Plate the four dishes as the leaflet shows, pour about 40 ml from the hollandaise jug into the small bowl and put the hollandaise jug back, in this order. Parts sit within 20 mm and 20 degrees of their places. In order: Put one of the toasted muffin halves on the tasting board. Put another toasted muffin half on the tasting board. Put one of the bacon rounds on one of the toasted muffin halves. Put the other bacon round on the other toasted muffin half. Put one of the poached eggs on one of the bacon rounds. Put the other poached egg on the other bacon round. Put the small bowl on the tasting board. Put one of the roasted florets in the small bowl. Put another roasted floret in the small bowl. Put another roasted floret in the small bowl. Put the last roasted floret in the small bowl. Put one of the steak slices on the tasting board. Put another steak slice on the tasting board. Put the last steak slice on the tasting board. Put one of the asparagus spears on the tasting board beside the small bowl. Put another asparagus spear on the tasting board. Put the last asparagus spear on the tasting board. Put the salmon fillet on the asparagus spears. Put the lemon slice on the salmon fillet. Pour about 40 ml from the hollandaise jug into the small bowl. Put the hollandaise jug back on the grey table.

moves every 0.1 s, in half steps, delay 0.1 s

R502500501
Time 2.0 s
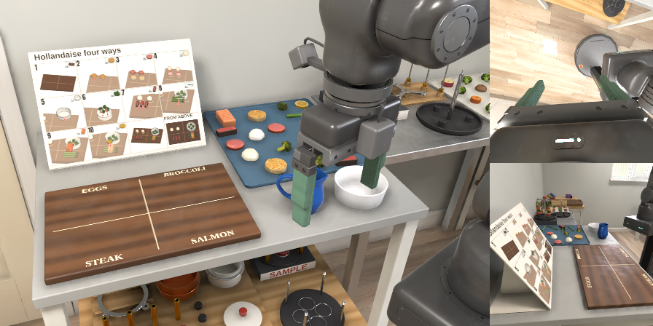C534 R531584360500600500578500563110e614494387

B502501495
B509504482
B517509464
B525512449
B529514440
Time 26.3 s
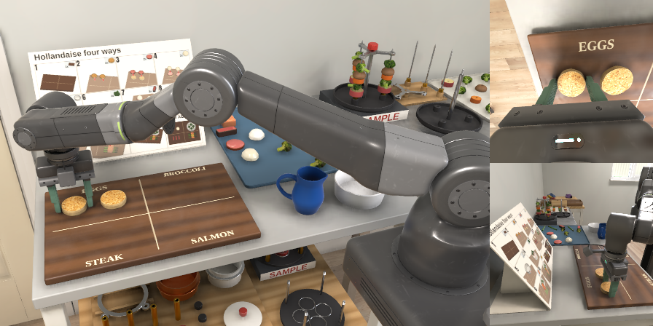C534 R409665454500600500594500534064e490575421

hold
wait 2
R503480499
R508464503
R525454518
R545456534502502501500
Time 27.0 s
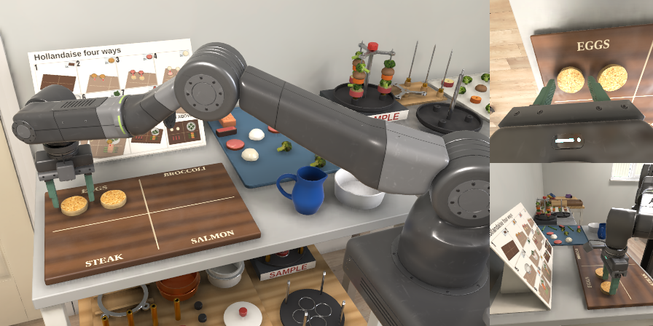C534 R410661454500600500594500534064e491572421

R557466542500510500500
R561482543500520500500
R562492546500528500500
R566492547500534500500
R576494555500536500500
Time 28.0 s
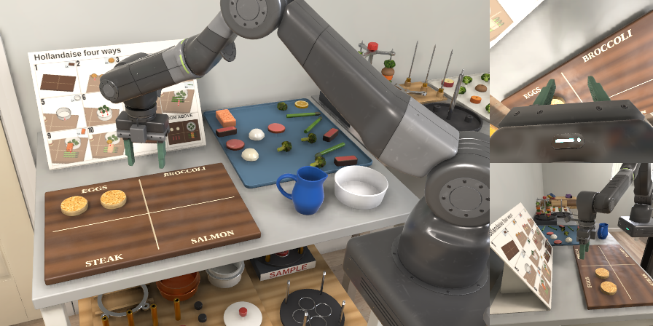C534 R448655484500600500599500486064e509545437

R587498566500530500500
R587498566502530501500
R589498565500530500500
R587496566500532500500
R581498564500534500500
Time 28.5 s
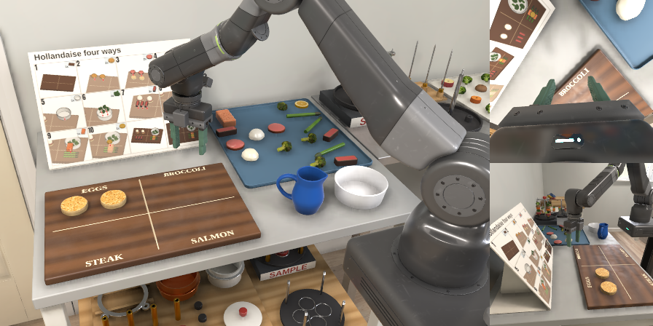C534 R471655503500600500591500458064e520538448

R576498560501534498500
R574498561501530498500
R572498565500526500500
R565500573500526500500
R554504575502524501500
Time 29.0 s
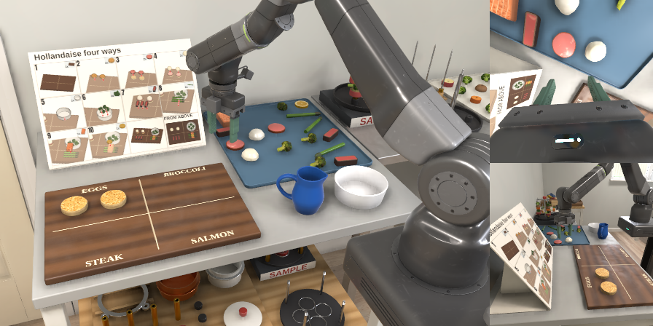C534 R491655521500600499575500434064e530537459

R536518558502516501500
R524528534501510498500
R511520517
R504508506
hold
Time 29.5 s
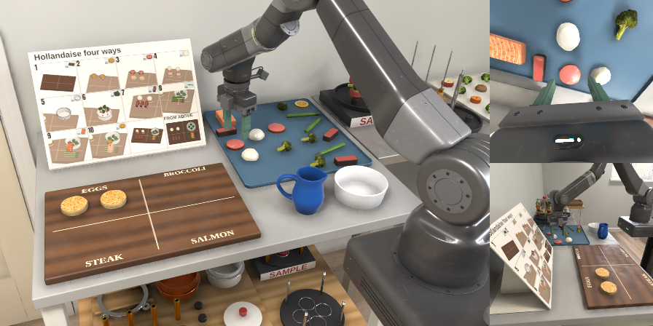C534 R498660532500600500567500426064e533543468

hold
hold
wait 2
R498522499499500502497
R496544501499500502496
R496548501
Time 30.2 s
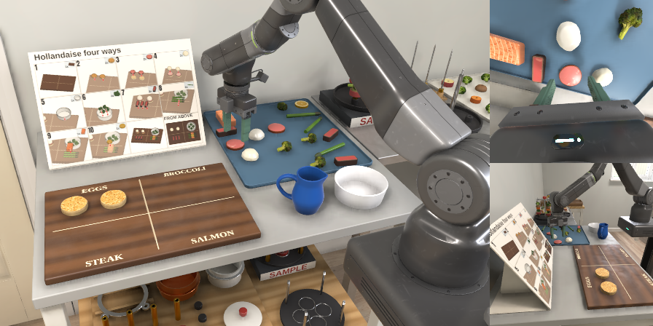C534 R498663532500600500567500426064e532544469

R498532499
R501514498502500501497
R503502499
hold
hold
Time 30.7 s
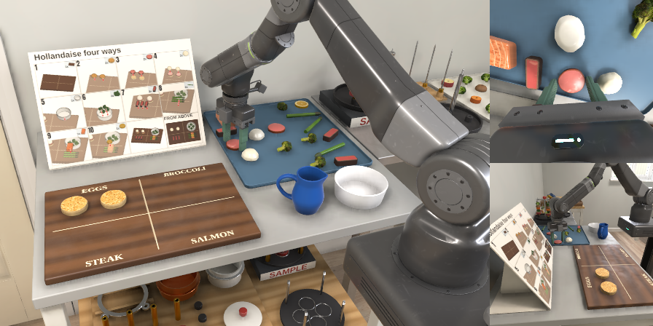C534 R497669532500600500567500426057e530549471

hold
hold
R503498499500500500497
R503498499500500500496
hold
R501498498500500500497
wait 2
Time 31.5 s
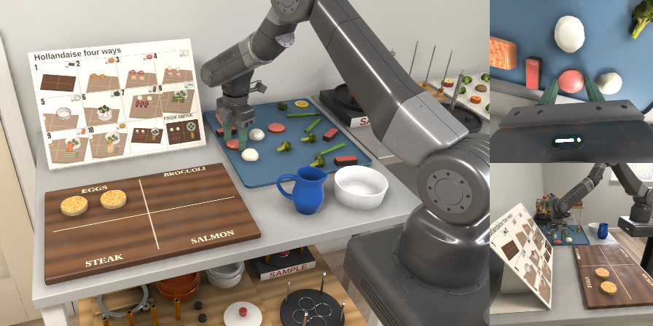C534 R497669532500600500567500426051e530549471

hold
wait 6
R503488499
R503478499
R503466499
R503462499
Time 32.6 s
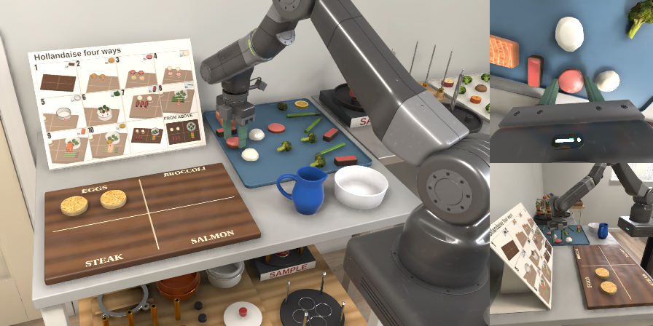C534 R497666532500600500567500426051e531548470

R503474499
R503490499
hold
hold
R497480490
R491464478
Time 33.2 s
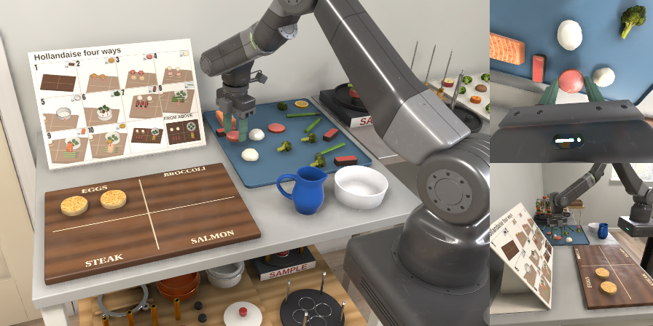C534 R498662532500600500567500426051e532545469

R475468452
R458482429
R441492417
R432496418
R427500420
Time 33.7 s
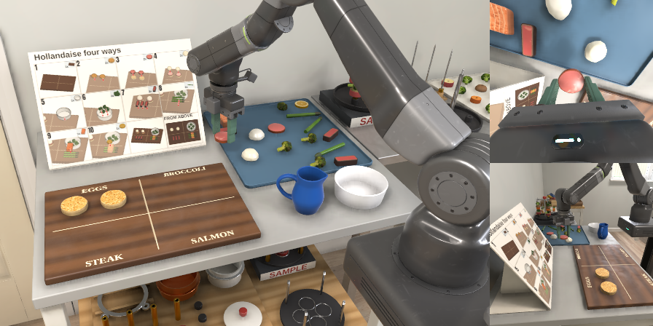C534 R488656518500600500567500426051e528538459

R424500421
R424498423
R426498424
R426498424
R424498423
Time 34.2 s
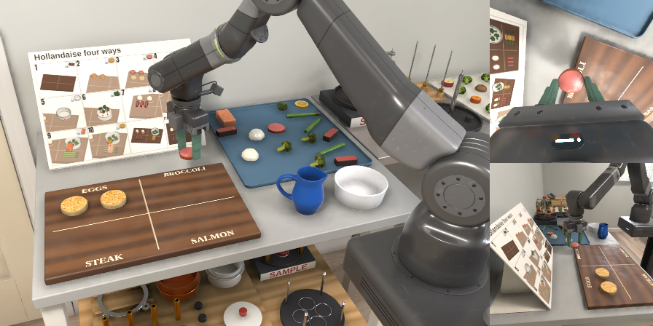C534 R467656497500600500567500426051e518539446

R423496425
R423496425
R426500424
R426502424
R428504429
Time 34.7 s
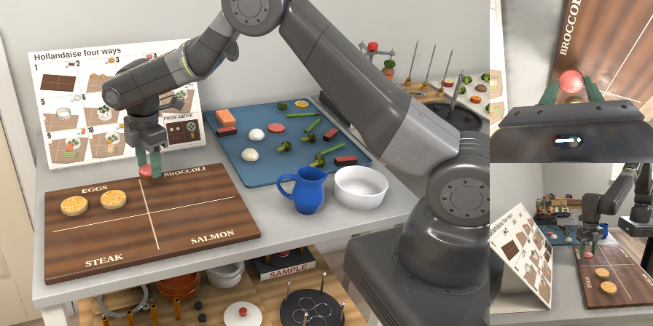C534 R446656476500600500567500426051e508544434

R434508435
R452514451
R469518467
R487516484
R498510495
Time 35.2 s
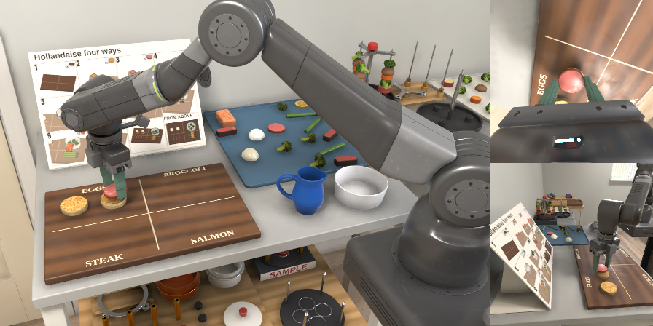C534 R430660461500600500567500426051e500552425

R503504499
hold
hold
R503498499500500500508
hold
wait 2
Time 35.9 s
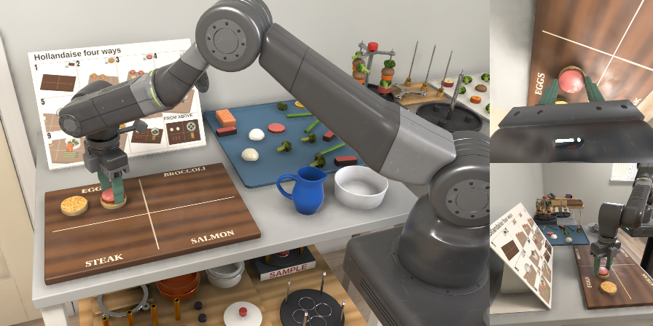C534 R429662461500600500567500426051e499553425

hold
hold
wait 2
R503486499
R506474502
R523464519
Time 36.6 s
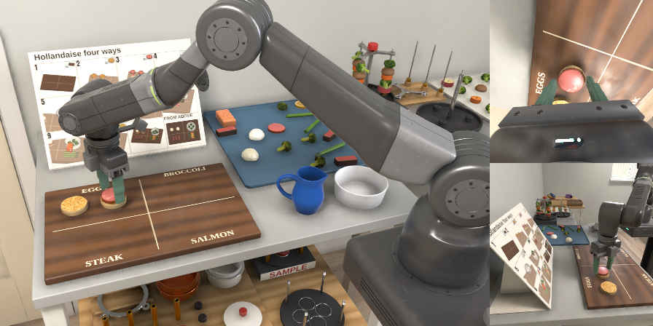C534 R429660461500600500567500426059e500553425

R544462537
R560466556
R572480565
R578490571
R580494572
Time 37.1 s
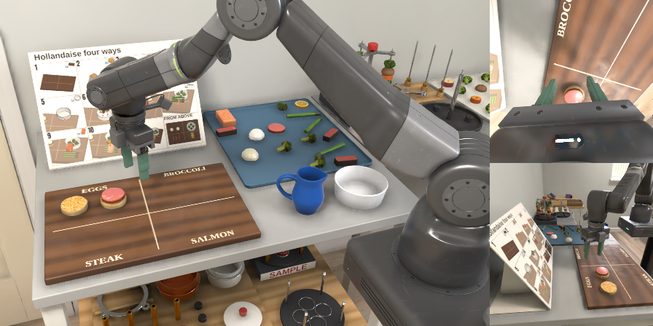C534 R443653474500600500567500426059e507543431

R580496572
R578498571
R578498571
R579498569
R581498570
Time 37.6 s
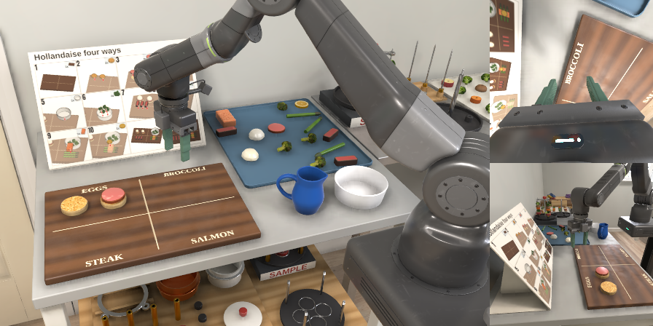C534 R465653494500600500567500426059e517537443

R580498572500500500503
R578498573
R578498571
R578498571
R578498573
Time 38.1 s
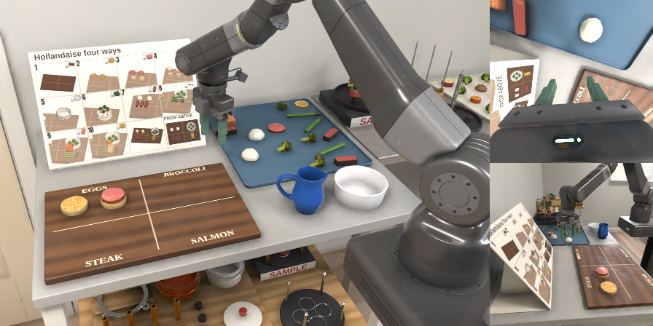C534 R486653514500600499567500426062e527535455

R577498575
R575500574
R575498574
R575498574
R575500574
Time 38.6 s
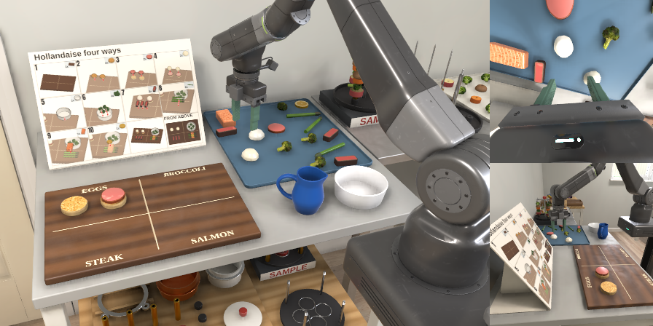C534 R506653535500600499567500426062e537537467

R575504574
R573508574
R568516570
R552526551
R531530531
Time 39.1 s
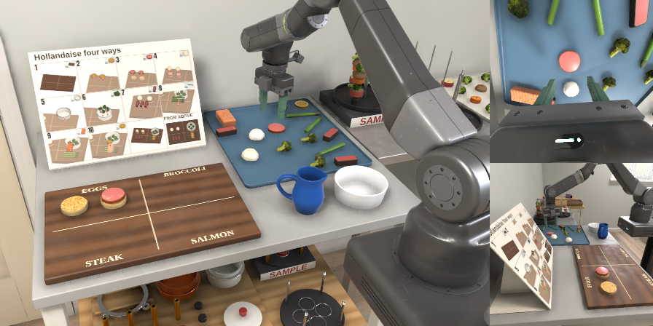C534 R525656555500600499567500426062e547544480

R514520514
R507508505
R502500501502500501500
hold
hold
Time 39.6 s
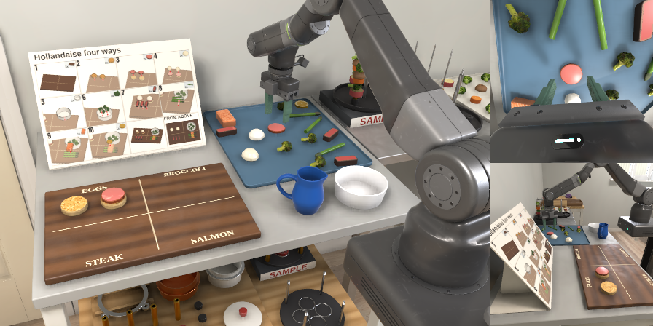C534 R528660558500600500567500426062e549549484

hold
hold
R499498496
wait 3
R501524498
R501546498500500500497
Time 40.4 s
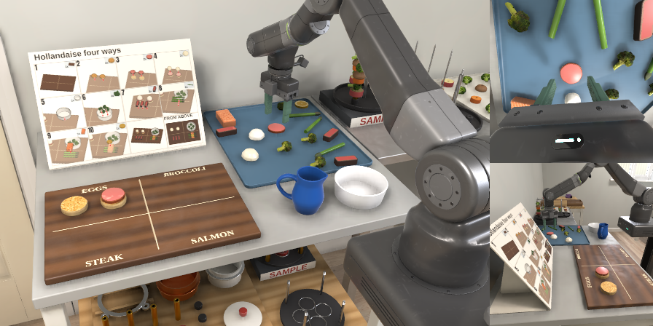C534 R528660558500600500567500426062e549549484

R502546501
R502530501
R503516499
R501504498500500500497
hold
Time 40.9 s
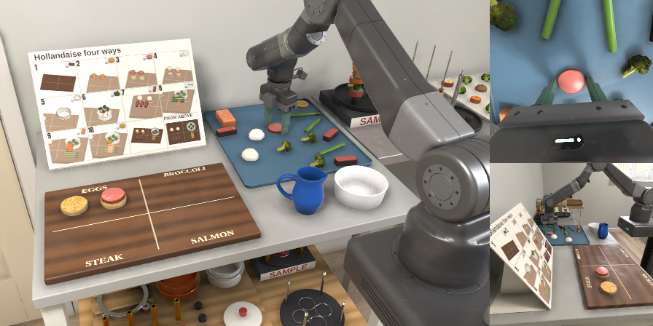C534 R528670558500600500567500426055e547554486

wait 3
R501498498500500500497
hold
R501498498500500500497
hold
hold
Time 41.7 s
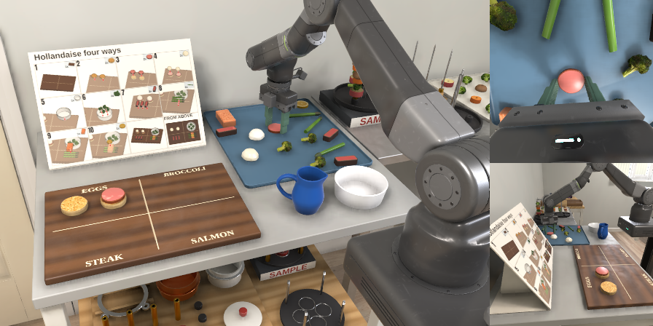C534 R528670558500600500567500426051e547555486

hold
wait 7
R501488498
R501478498
R503466499
R503462499
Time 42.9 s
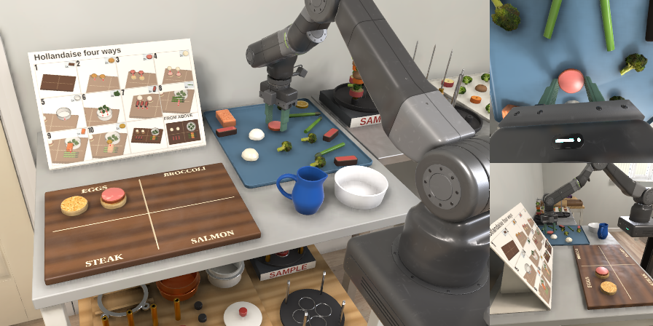C534 R528667558500600500567500426051e548553486

R501474498
R501490498
hold
hold
R493480491
R480464478
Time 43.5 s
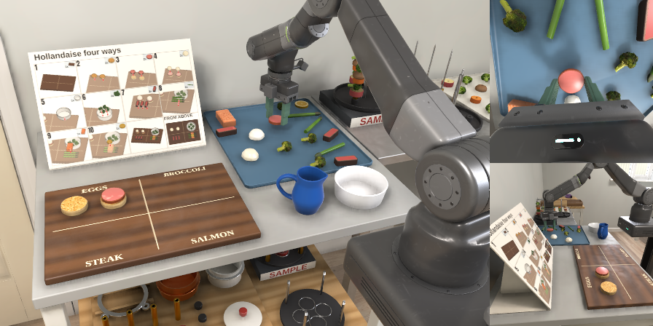C534 R528662558500600500567500426051e548550484

R460464458
R442472438
R429480425
R426488422
R424496421
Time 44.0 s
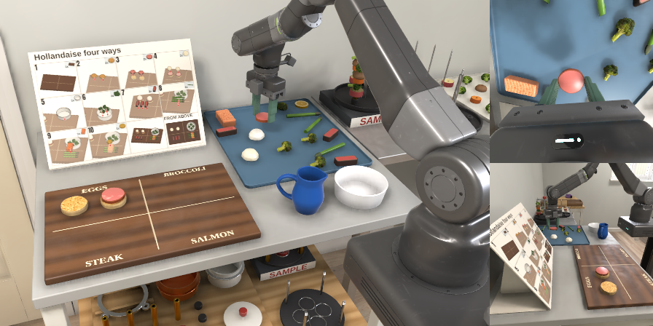C534 R516655545500600500567500426051e543542475

R424498421
R424498423
R424498423
R423498425
R420498426
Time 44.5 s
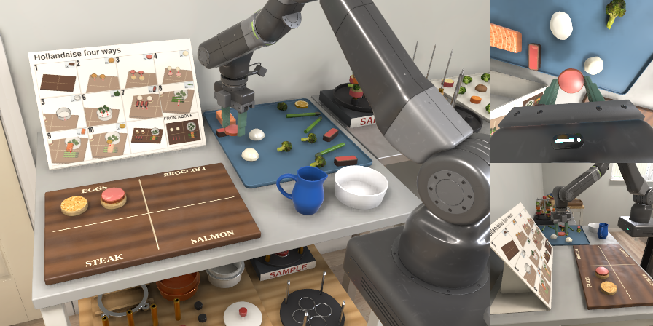C534 R494654524500600500567500426051e532537462

R420498428
R420498428
R419498430
R419498430
R418498432
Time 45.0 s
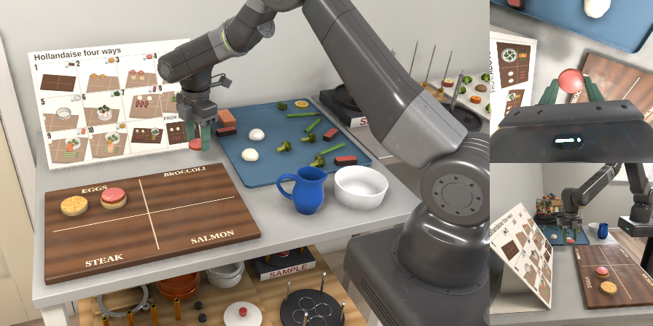C534 R472654504500600500567500426051e521538450

R418498432
R418498432
R417498429
R417496429
R418498432
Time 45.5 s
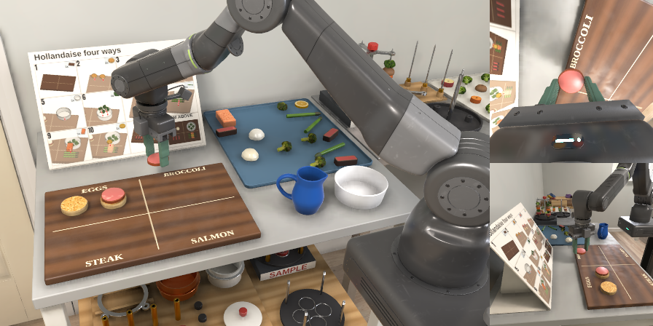C534 R449654486500600500567500426051e510544439

R418498432
R419498430
R419500430
R418502432
R421510435
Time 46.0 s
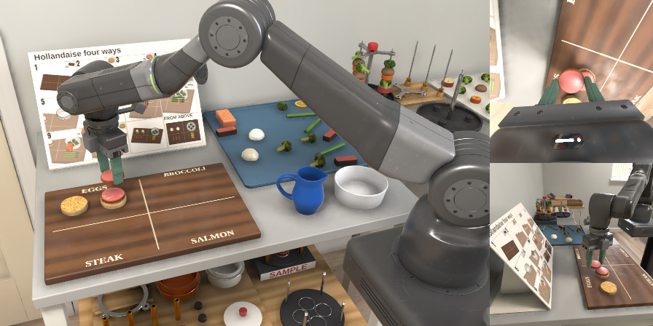C534 R425654467500600500567499426051e499555428

R430516440
R450524456
R471526474
R491520490
R499512497
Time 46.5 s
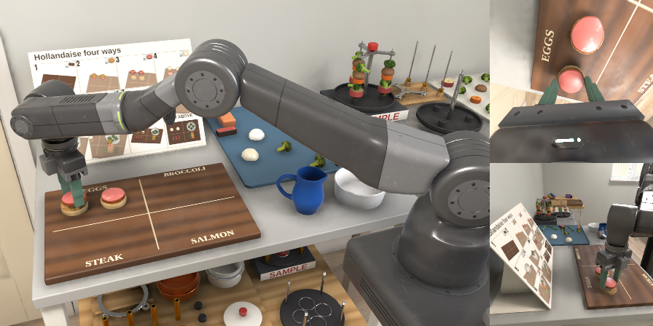C534 R409660453500600500567499426051e491572421

hold
hold
hold
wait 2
R504496499
R506496500
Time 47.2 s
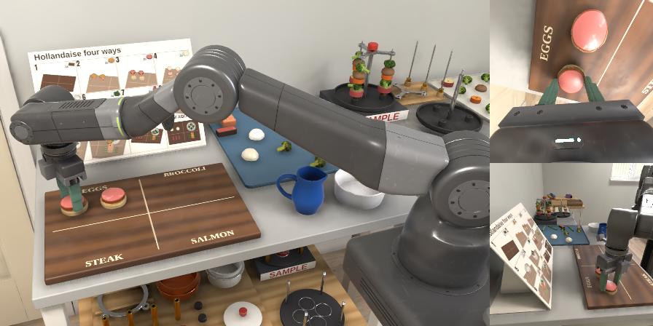C534 R408662453500600499567500426051e490573421

hold
R503498499
hold
R503498499502500501508
hold
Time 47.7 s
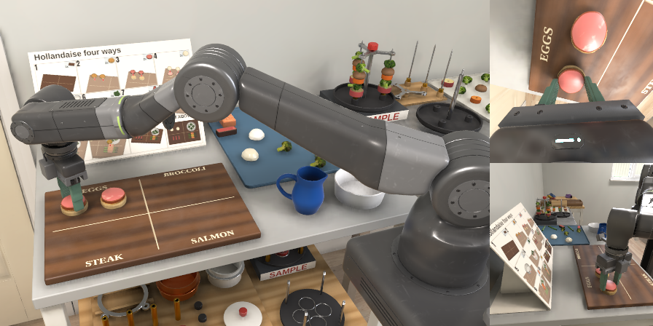C534 R409662453500600499567500426051e490573421

hold
hold
hold
hold
R503488499
R506476500
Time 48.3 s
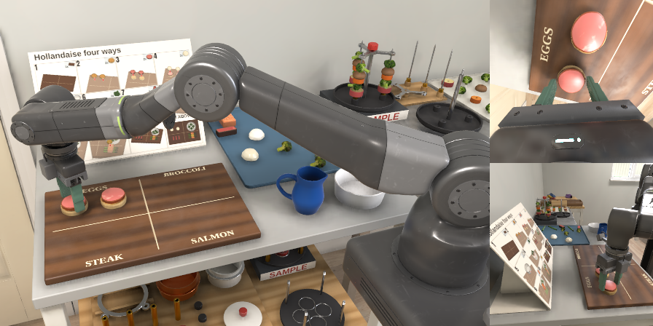C534 R409662453500600500567500426059e491572421

R527464514
R552464532
R575470546
R587482553
R592490557
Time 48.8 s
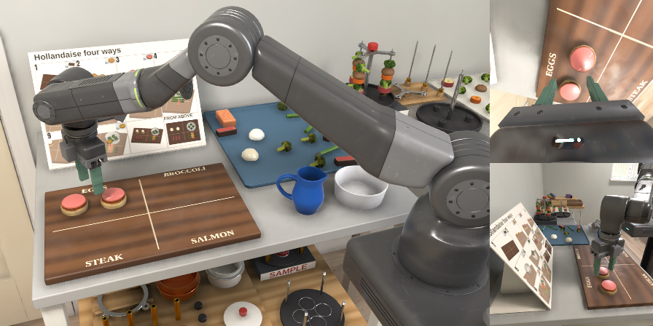C534 R421654461500600500567500426059e496559424

R594496558
R592498557
R592498557
R592498557
R594496558
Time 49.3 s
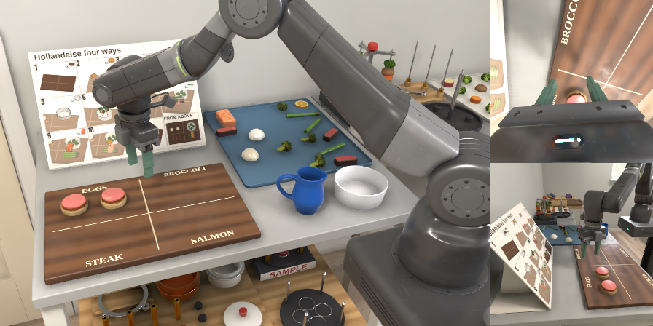C534 R446654477499600500567501426059e508543433

R592496557
R592498557500500500497
R592500557
R592498557
R592498557501500498497
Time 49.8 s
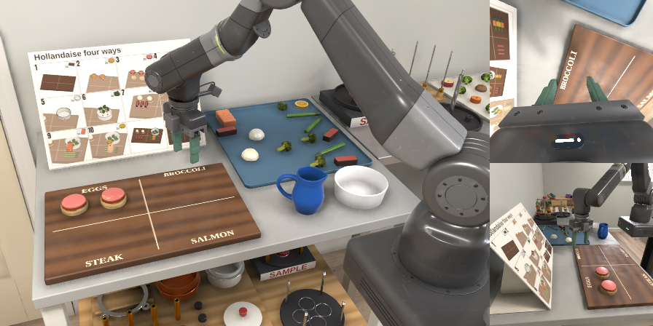C534 R471654493499600500567500426059e520535443

R592498557
R592500557
R592500557
R590506556
R585514552
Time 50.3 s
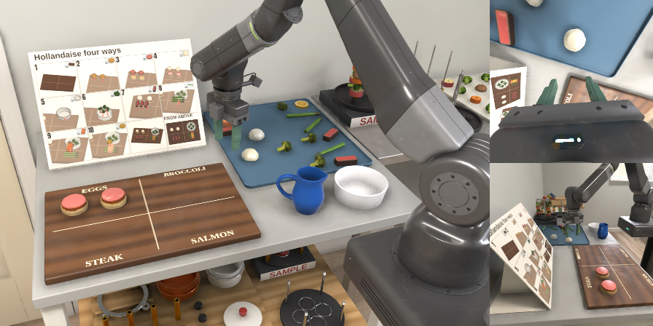C534 R495654509500600500567500426056e531530453

R567522539
R542526524
R522520510
R509508503
hold
